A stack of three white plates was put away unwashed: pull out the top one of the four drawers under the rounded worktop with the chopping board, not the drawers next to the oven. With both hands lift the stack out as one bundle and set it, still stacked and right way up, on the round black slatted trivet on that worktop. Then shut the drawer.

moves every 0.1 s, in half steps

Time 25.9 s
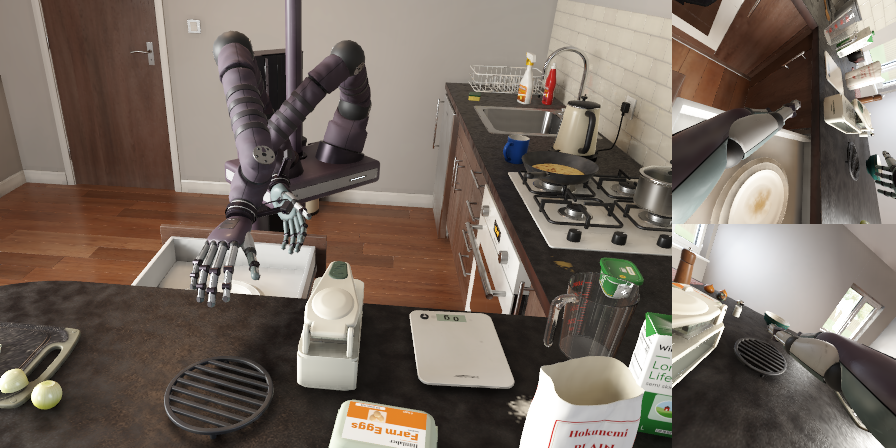C526 R453644474505590458478460411015t577600597i531625635m506634644r480626637l455606617e437546590 L460649563466515407424437518015t577400597i531375635m506366643r480374637l455394617e508556644

R502540443503454510500 L452532485521508515500
R503542445503456510500 L456532485521508515500
R504552447502466508500 L464524490516508512500
R502558449501476504500 L475518493511506509500
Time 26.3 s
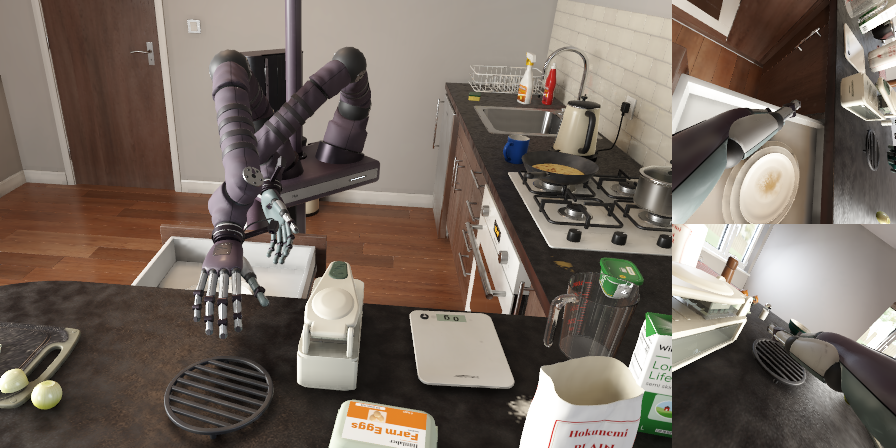C526 R454653464509592462503461408015t577600597i531625635m506634644r480626637l455606617e436556582 L453655561461522411430429513015t577400597i531375635m506366643r480374637l455394617e509560641

R503556460 L487510498
R502546470499494498500
R502526485
hold
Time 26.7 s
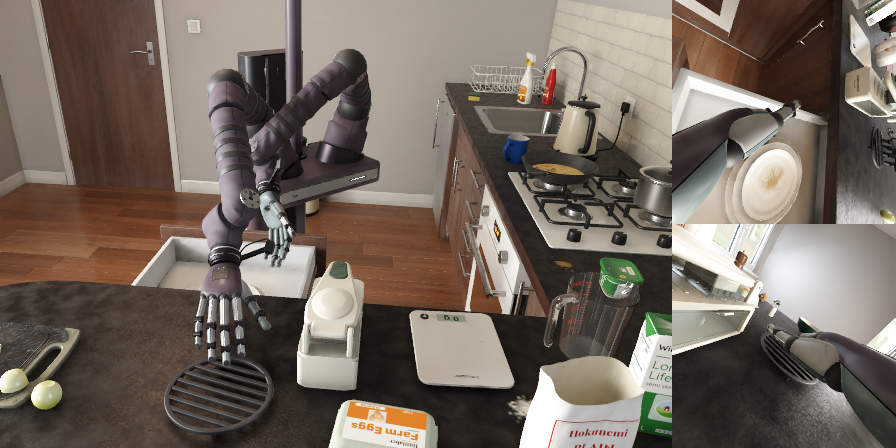C526 R454661459511592462507462408015t577600597i531625635m506634644r480626637l455606617e435566576 L452656560460523411432428513015t577400597i531375635m506366643r480374637l455394617e509561640

hold
hold
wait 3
R501496504 L501496504
L502496506
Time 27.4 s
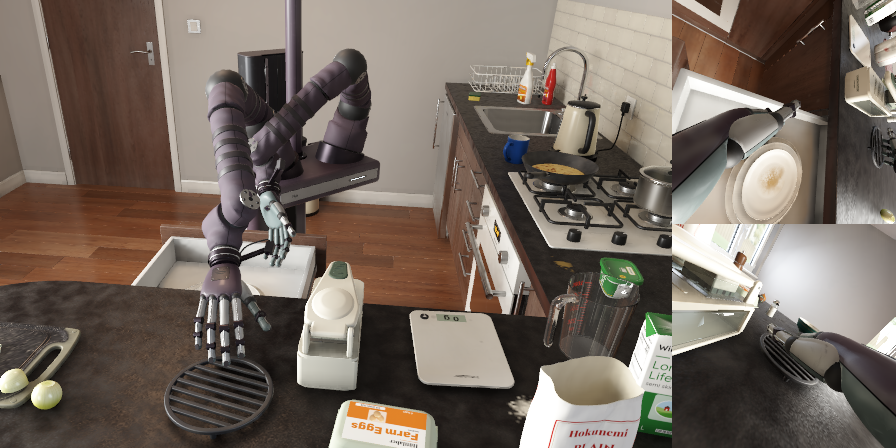C526 R454661458511592462507461408015t577600597i531625635m506634644r480626637l455606617e435566576 L452656560460523411432428513015t577400597i531375635m506366643r480374637l455394617e509561640

hold
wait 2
R501498502
R504504499
R507512494
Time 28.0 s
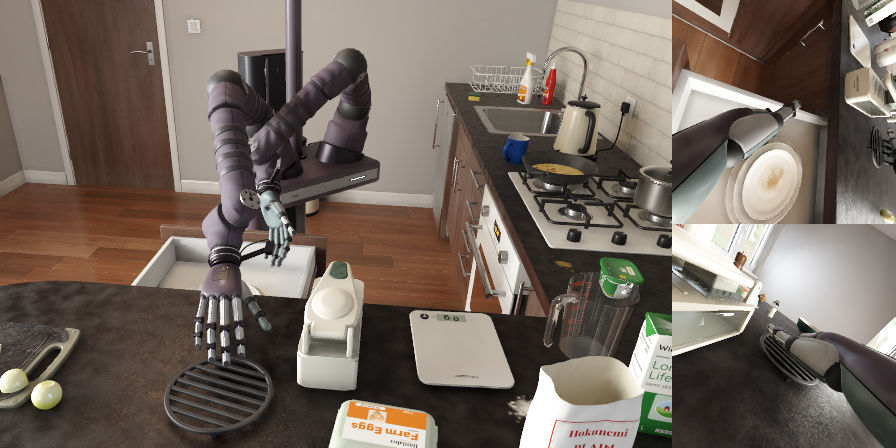C526 R455661458511592462507461408015t577600597i531625635m506634644r480626637l455606617e435567576 L452655560460523411432428513015t577400597i531375635m506366643r480374637l455394617e509561641

R508514491
R506510492
R503506497
hold
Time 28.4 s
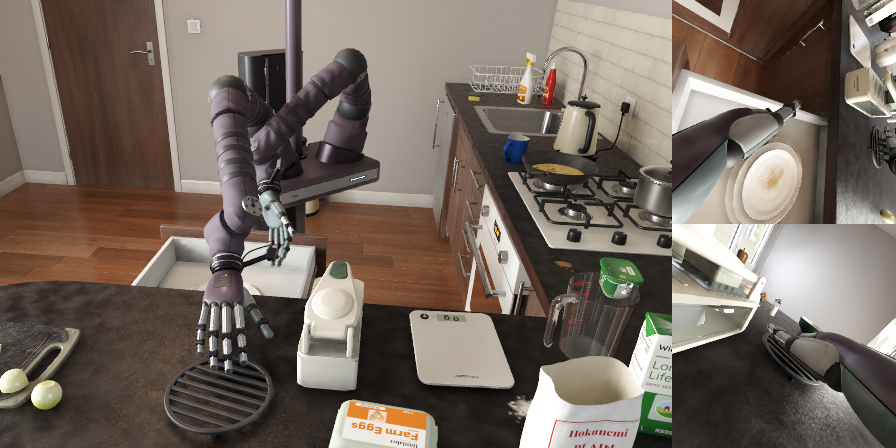C526 R456664457511592462507461408015t577600597i531625635m506634644r480626637l455606617e436569574 L452656560460523411432428513015t577400597i531375635m506366643r480374637l455394617e509561641

R501500504
R499500504
R499500511
R497502520
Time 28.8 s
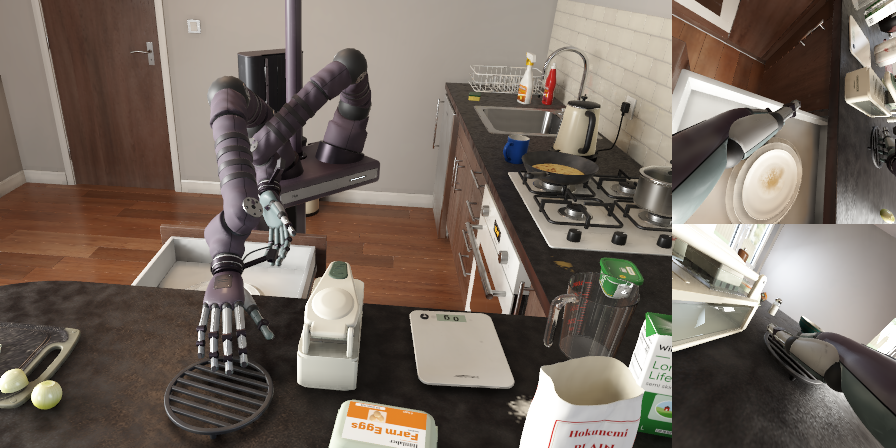C526 R456664457511592462507461408015t577600597i531625635m506634644r480626637l455606617e436570574 L452656560460523411432428513015t577400597i531375635m506366643r480374637l455394617e509561641

R498500536
R496502551
R493500564
R492502575
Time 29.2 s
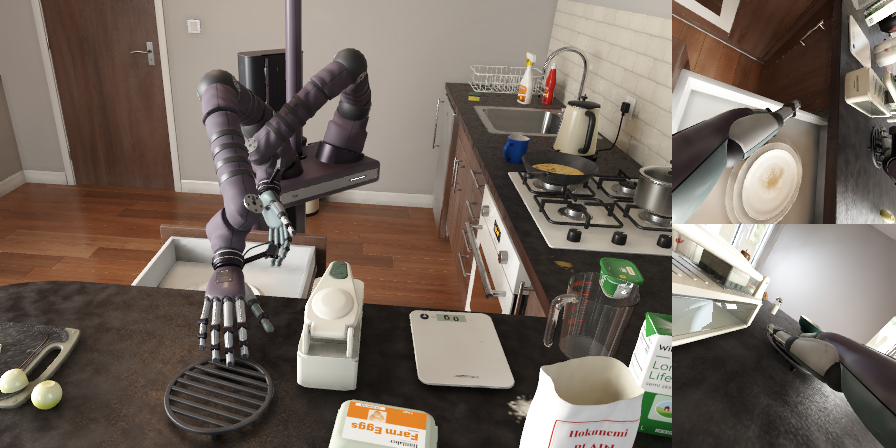C526 R455665464511592462506461408015t577600597i531625635m506634644r480626637l455606617e429566577 L452655560460523411432428513015t577400597i531375635m506366643r480374637l455394617e509561641

R492502581
R493502585
R494502587
R494502587
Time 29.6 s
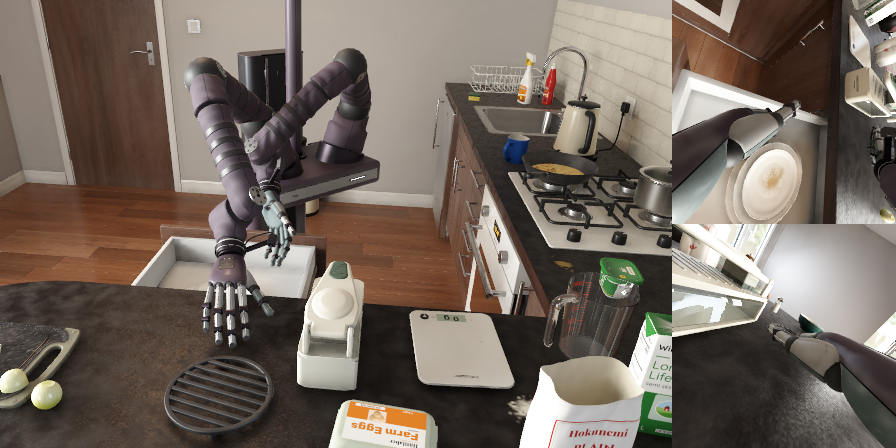C526 R453666478511592462506461408015t577599597i531625635m506634644r480626637l455606617e420560582 L452655560460523411432428513015t577400597i531375635m506366643r480374637l455394617e509561641

R493502585
R492502581
R492504573
R495502562
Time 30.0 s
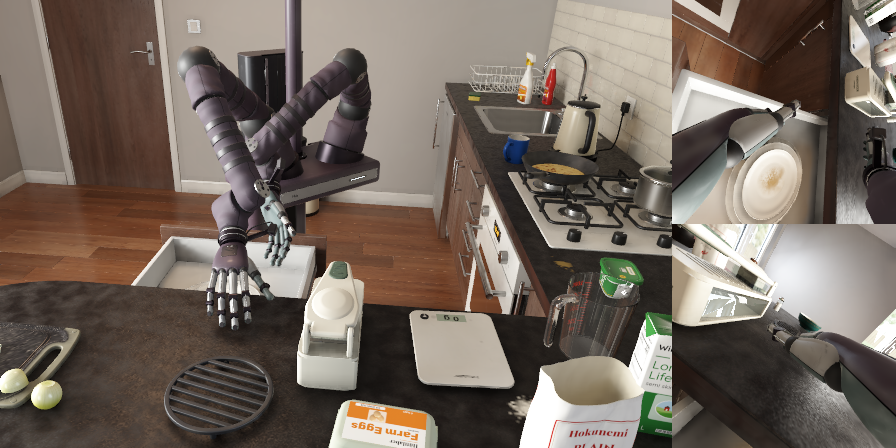C526 R452667492511592462506461408015t577599597i531625635m506634644r480626637l455606617e416555588 L452655560460523411432428513015t577400597i531375635m506366643r480374637l455394617e509561641

R496502545
R499502532
R497500520
hold
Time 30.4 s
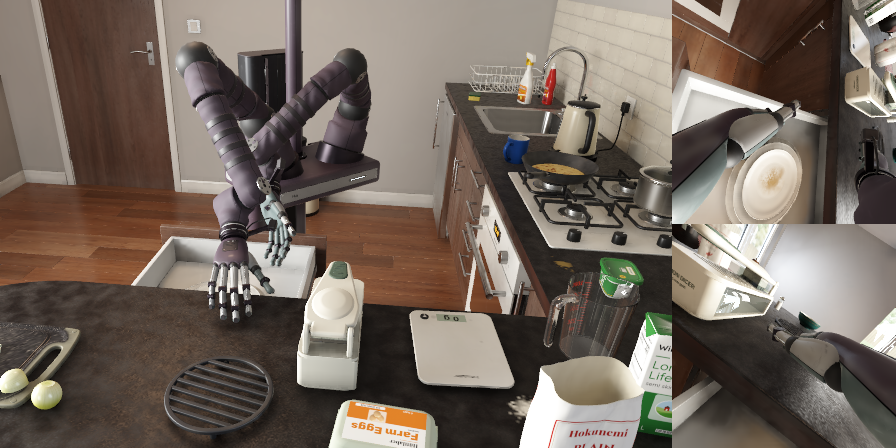C526 R452667499511592462506461408015t577600597i531625635m506634644r480626637l455606617e415553590 L452656560460523411432428513015t577400597i531375635m506366643r480374637l455394617e509561641

hold
hold
R503480489
R504462470
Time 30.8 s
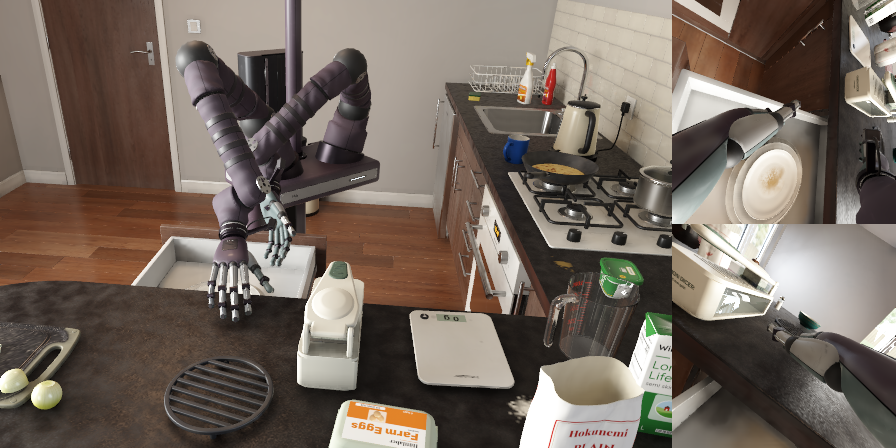C526 R452666498511592462506461408015t577599597i531625635m506634644r480626637l455606617e415552590 L452656560460523411432428513015t577400597i531375635m506366643r480374637l455394617e509561641

R507450438
R510454412
R514468388
R514484375
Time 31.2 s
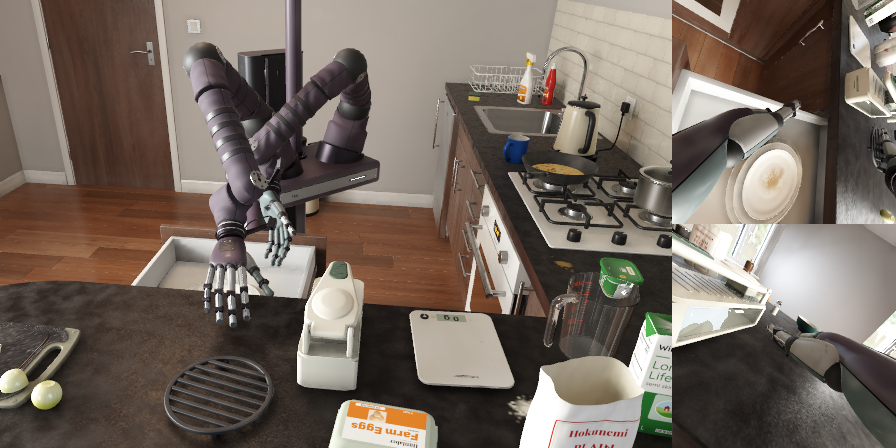C526 R453659482511592463506462408015t577600597i531625635m506634644r480626637l455606617e420553588 L452655560460523411432428513015t577400597i531375635m506366643r480374637l455394617e509561641

R513496369
R513500369
R512506382
R513510399
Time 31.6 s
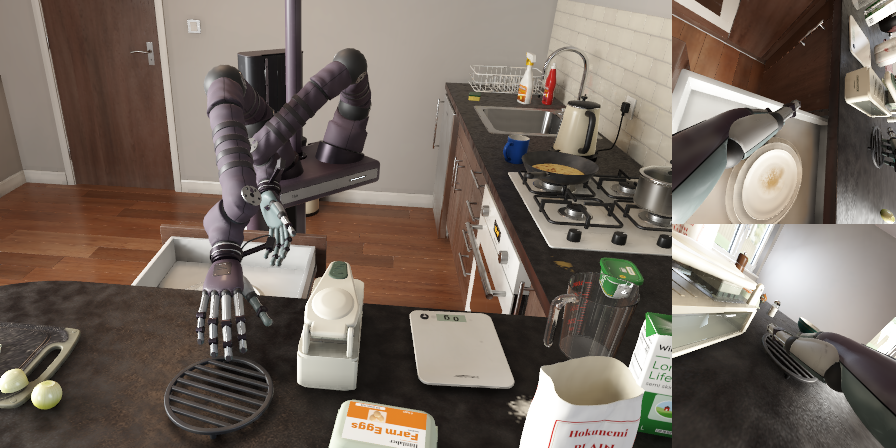C526 R455661459511592463507462408015t577600597i531625635m506634644r480626637l455606617e434564577 L452656560460523411432428513015t577400597i531375635m506366643r480374637l455394617e509561641

R510520433
R506528463
R502530491
R498526507498502501500
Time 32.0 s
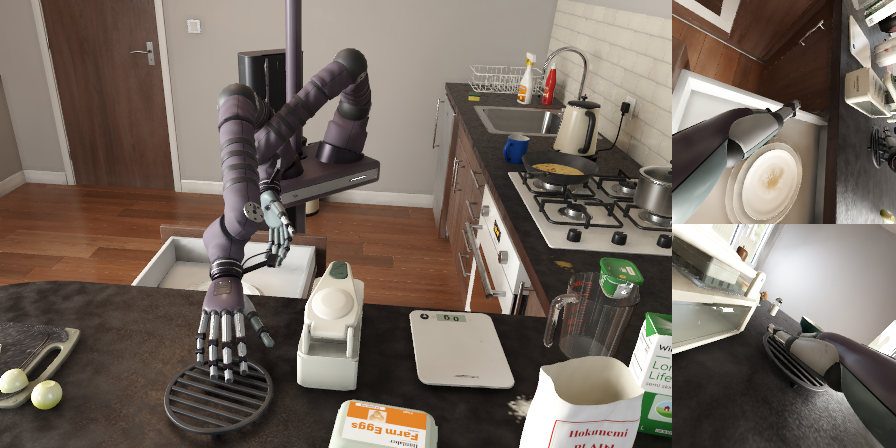C526 R456665452511592463507462408015t577599597i531625635m506634643r480626637l455606617e441574572 L452655560460523411432428513015t577400597i531375635m506366643r480374637l455394617e509561641

R499520517
R496518524
R495516533r500498501e455496504
R496512543m500495502r500496502e451488510
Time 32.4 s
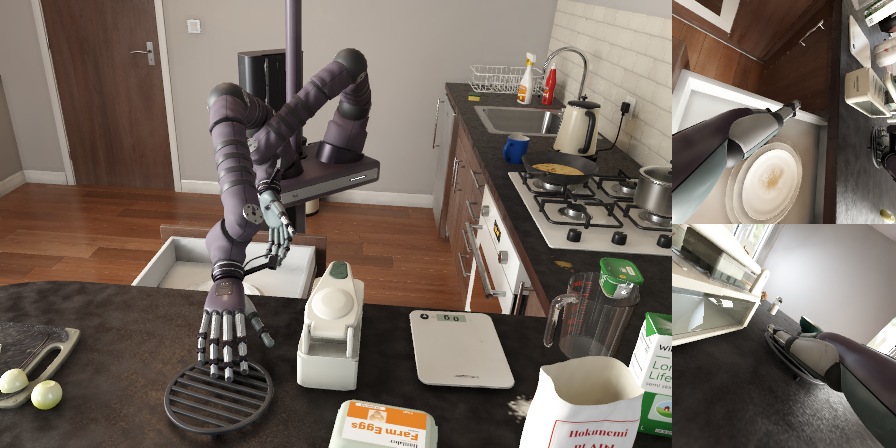C526 R456667455510591461506460409017t577600597i531625635m506639641r480630635l455606617e435573573 L452655560460523411432428513015t577400597i531375635m506366643r480374637l455394617e509561641

R495510549m500493503
R496508553m500491504r500493503
R496508551m500491504r500493503
R495508547m500490505r500492503
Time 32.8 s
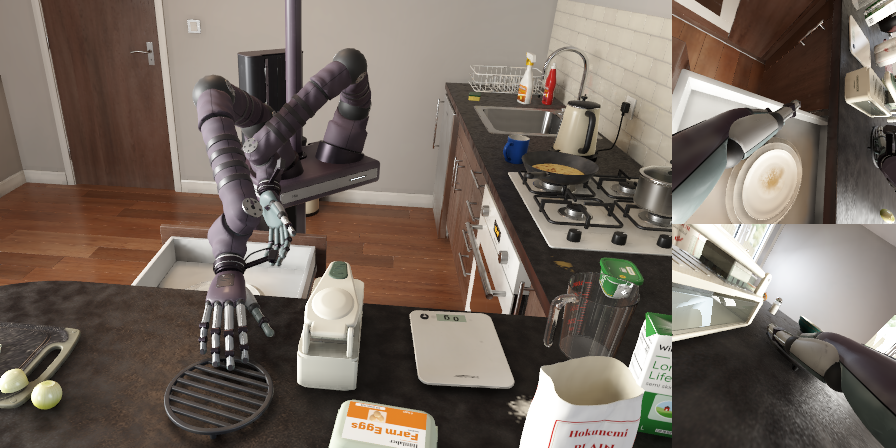C526 R455667463510591460506459409016t577599597i531625635m506637642r480628636l455606617e427570575 L452655560460523411432428513015t577400597i531375635m506366643r480374637l455394617e509561641

R497508534
Rm499490505r500493503 L501498502
R499510513
Rm499490504
Rm499489504r501494503
R499512511r501493503
